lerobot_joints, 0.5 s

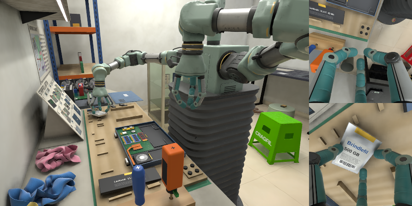R joints 88 54 -100 85 -113 84 -26, 553 -358 49, 9 9 -99, -84 -53 -12, 63, tips 0 -47 147, 27 23 145, -27 23 145. L joints 134 62 -112 127 -100 113 -111, 347 292 277, 0 0 -100, -72 -70 0, 16, tips 0 16 147, 14 -8 147, -14 -8 147. Torso joints 334. Base. Camera 657 737 467, -37 -87 -33, -92 40 0
{"right_j1.pos": 87.6, "right_j2.pos": 53.6, "right_j3.pos": -99.8, "right_j4.pos": 84.8, "right_j5.pos": -113.2, "right_j6.pos": 84.3, "right_j7.pos": -25.8, "right_grip.pos": 44, "right_thumb_x.pos": 0.0, "right_thumb_y.pos": -46.8, "right_thumb_z.pos": 146.7, "right_index_x.pos": 27.1, "right_index_y.pos": 23.2, "right_index_z.pos": 145.1, "right_middle_x.pos": -27.4, "right_middle_y.pos": 23.4, "right_middle_z.pos": 144.8, "left_j1.pos": 134.3, "left_j2.pos": 61.6, "left_j3.pos": -111.6, "left_j4.pos": 127.3, "left_j5.pos": -100.5, "left_j6.pos": 113.2, "left_j7.pos": -110.6, "left_grip.pos": 11, "left_thumb_x.pos": 0.0, "left_thumb_y.pos": 16.0, "left_thumb_z.pos": 146.7, "left_index_x.pos": 13.7, "left_index_y.pos": -7.7, "left_index_z.pos": 146.7, "left_middle_x.pos": -13.9, "left_middle_y.pos": -7.8, "left_middle_z.pos": 146.6, "t1.pos": 334.4, "forward.pos": 0.0, "left.pos": 0.0, "turn_left.pos": 0.0}

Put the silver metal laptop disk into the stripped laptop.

{"right_j1.pos": 91.5, "right_j2.pos": 51.0, "right_j3.pos": -100.0, "right_j4.pos": 97.9, "right_j5.pos": -116.2, "right_j6.pos": 88.8, "right_j7.pos": -20.6, "right_grip.pos": 34, "right_thumb_x.pos": 0.0, "right_thumb_y.pos": -31.3, "right_thumb_z.pos": 144.0, "right_index_x.pos": 22.0, "right_index_y.pos": 12.5, "right_index_z.pos": 142.8, "right_middle_x.pos": -22.0, "right_middle_y.pos": 12.9, "right_middle_z.pos": 142.8, "left_j1.pos": 134.3, "left_j2.pos": 61.6, "left_j3.pos": -111.6, "left_j4.pos": 127.2, "left_j5.pos": -100.5, "left_j6.pos": 113.1, "left_j7.pos": -110.7, "left_grip.pos": 12, "left_thumb_x.pos": 0.0, "left_thumb_y.pos": 16.0, "left_thumb_z.pos": 146.8, "left_index_x.pos": 13.5, "left_index_y.pos": -7.6, "left_index_z.pos": 146.4, "left_middle_x.pos": -13.7, "left_middle_y.pos": -7.7, "left_middle_z.pos": 146.3, "t1.pos": 334.5, "forward.pos": 0.0, "left.pos": -0.1, "turn_left.pos": 0.0}
